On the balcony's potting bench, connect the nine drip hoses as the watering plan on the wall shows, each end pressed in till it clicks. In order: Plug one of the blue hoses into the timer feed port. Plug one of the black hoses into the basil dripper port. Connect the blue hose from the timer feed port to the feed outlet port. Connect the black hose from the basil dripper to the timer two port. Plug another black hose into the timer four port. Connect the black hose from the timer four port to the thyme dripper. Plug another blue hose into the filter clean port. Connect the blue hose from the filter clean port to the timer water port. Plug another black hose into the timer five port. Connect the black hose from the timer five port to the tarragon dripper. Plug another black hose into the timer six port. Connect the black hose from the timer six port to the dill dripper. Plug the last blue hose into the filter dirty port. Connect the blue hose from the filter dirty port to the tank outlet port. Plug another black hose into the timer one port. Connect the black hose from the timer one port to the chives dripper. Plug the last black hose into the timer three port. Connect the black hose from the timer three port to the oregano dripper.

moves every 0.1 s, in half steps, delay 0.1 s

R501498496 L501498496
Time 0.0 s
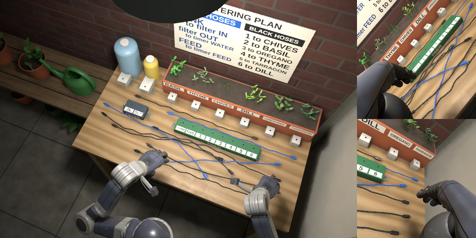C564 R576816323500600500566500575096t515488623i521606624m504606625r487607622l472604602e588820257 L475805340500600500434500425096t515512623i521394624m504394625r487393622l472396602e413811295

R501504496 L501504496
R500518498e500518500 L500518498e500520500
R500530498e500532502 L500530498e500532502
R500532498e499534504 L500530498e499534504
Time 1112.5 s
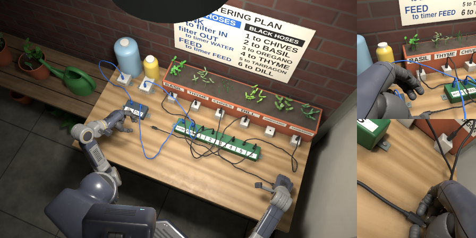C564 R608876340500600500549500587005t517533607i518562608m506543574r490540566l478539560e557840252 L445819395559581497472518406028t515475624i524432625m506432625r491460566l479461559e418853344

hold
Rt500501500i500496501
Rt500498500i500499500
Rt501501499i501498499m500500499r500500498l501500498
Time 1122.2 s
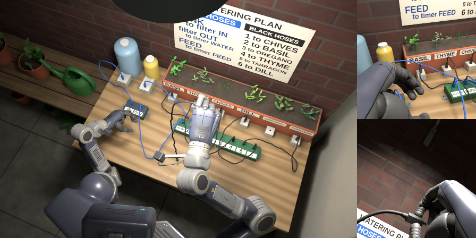C564 R515706363513546588516411544001t517535606i519557608m506545563r490543556l478542551e559761290 L445819395559581497472518406028t515475624i524432625m506432625r491460566l479461559e418853344

hold
hold
hold
hold
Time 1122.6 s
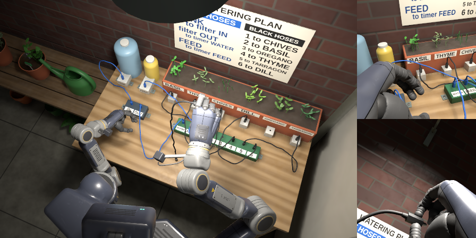C564 R515706363513546588516411544001t517535606i519557608m506545563r490543556l478542551e559761290 L445819395559581497472518406028t515475624i524432625m506432625r491460566l479461559e418853344

hold
hold
hold
hold
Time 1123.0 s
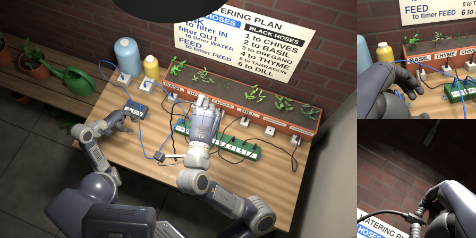C564 R515706363513546588516411544001t517535606i519557608m506545563r490543556l478542551e559761290 L445819395559581497472518406028t515475624i524432625m506432625r491460566l479461559e418853344

hold
hold
hold
hold
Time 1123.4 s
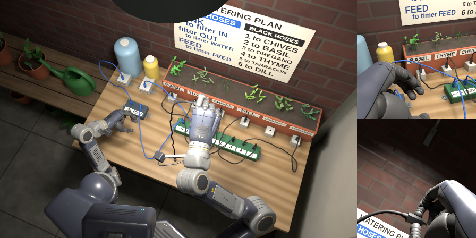C564 R515706363513546588516411544001t517535606i519557608m506545563r490543556l478542551e559761290 L445819395559581497472518406028t515475624i524432625m506432625r491460566l479461559e418853344

hold
hold
hold
hold
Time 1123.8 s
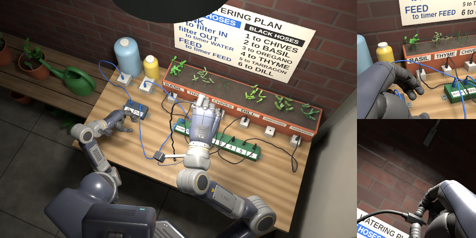C564 R515706363513546588516411544001t517535606i519557608m506545563r490543556l478542551e559761290 L445819395559581497472518406028t515475624i524432625m506432625r491460566l479461559e418853344

hold
Rt503506498i501493496
hold
R498516500498498502500
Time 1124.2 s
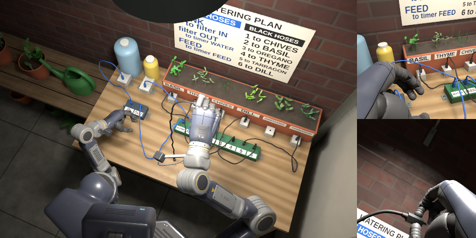C564 R515706363513546588516411544002t518534607i519556608m506545563r490543556l478542551e559761290 L445819395559581497472518406028t515475624i524432625m506432625r491460566l479461559e418853344

R495542507495498503500
R494562511493498505500
R494570511491498505500
R501572508491496505500e514544498
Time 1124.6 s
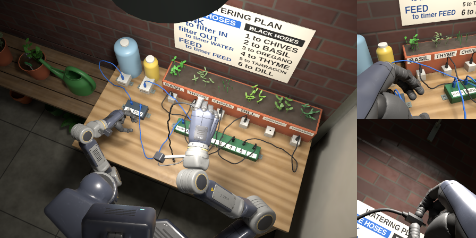C564 R514714365510549587517413547002t519534607i519556607m506545563r490543556l478542551e560766292 L445819395559581497472518406028t515475624i524432625m506432625r491460566l479461559e418853344

R510572503491496507500e522548489
R521570497491496509500
R529566492488494510500
R538562488488494510500
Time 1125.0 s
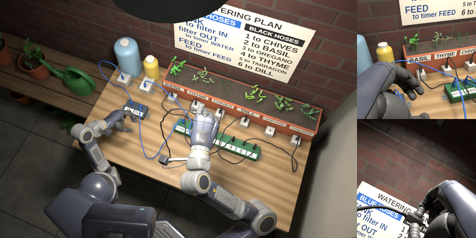C564 R515731366506555583519418553002t519534607i519556607m506545563r490543556l478542551e564777290 L445819395559581497472518406028t515475624i524432625m506432625r491460566l479461559e418853344

R545556481488494510500
R552552478488492512500
R555548474488492512500t500507497i501494497e526552451
R555548474488494512500
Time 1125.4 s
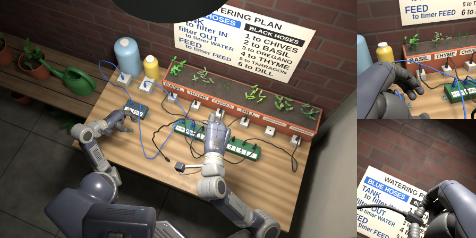C564 R525744363496562578523425562002t519534607i519556607m506545563r490543556l478542551e569790283 L445819395559581497472518406028t515475624i524432625m506432625r491460566l479461559e418853344

R555546474488494512500
R555548474488494512500
R555548474488496512500
R553548472488496512500
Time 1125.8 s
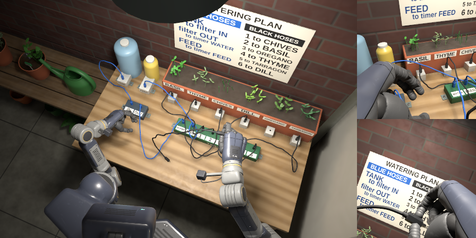C564 R537756358486568572527433569002t518534607i519556607m506545563r490543556l478542551e573802273 L445819395559581497472518406028t515475624i524432625m506432625r491460566l479461559e418853344

R553546472488496512500
R553548472488496512500
R553548472488496514500
R553548472488496514500e498532459
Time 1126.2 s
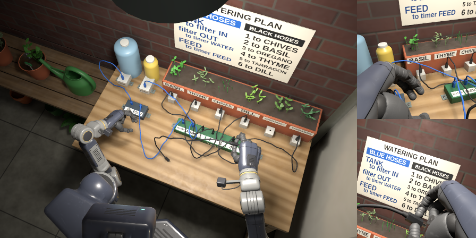C564 R548767352477573565530442576002t518534607i519556607m506545563r490543556l478542551e573812264 L445819395559581497472518406028t515475624i524432625m506432625r491460566l479461559e418853344

R553548472488496512500
R549544473490496513500
R540538478490498511500
R526526486493498507500
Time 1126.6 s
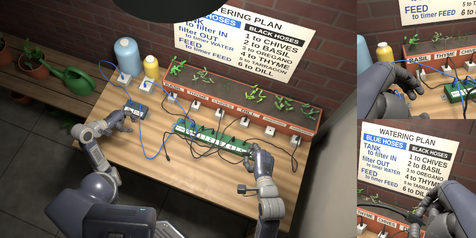C564 R561779346467575556534454582002t518534607i519556607m506545563r490543556l478542551e572820255 L445819395559581497472518406028t515475624i524432625m506432625r491460566l479461559e418853344

R511510492
hold
hold
hold
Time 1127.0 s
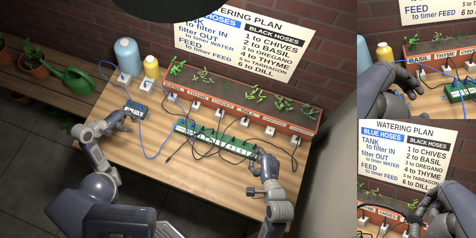C564 R564781345465576554534456583002t518534607i519556607m506545563r490543556l478542551e571821254 L445819395559581497472518406028t515475624i524432625m506432625r491460566l479461559e418853344

hold
hold
hold
hold
